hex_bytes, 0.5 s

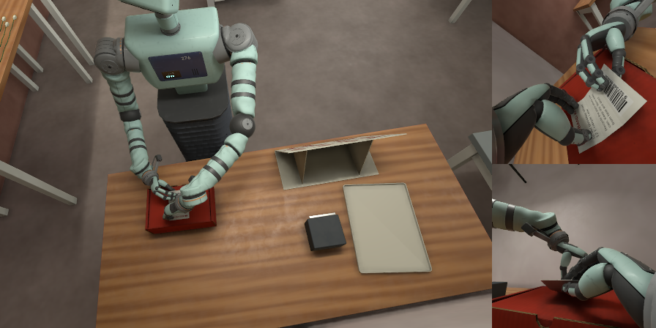R -314 940 325, 89 31 -33, -5 -67 -74, 5, tips 12 30 104, 18 47 105, 4 49 105. L -296 956 253, -1 100 -1, 96 1 29, 40, tips 12 -13 105, 18 -65 105, 3 -65 105. Base. Camera 1053, -4 90 43, 100 4 0

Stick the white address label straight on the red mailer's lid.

7FB8028028008008006B28196E17E880089F7FF8008957FF7FB7FF80380080080081E8008008007F380180D8027F0809800800800
